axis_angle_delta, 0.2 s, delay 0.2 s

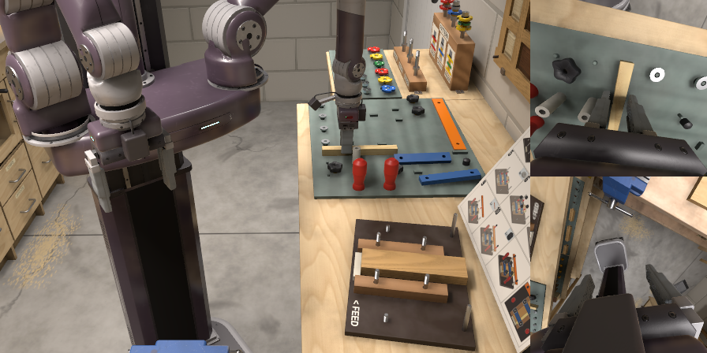R 320 -138 1162, 0 0 -100, 0 -100 0, 94. L 45 509 897, 0 0 -100, -82 57 0, 32. Base. Camera 1030 -325 1630, -73 43 -54, 53 85 -4

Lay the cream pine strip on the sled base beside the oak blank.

left position: 0.0 0.0 0.4; gripper: 0.0
base: 0.0 0.0 0.0
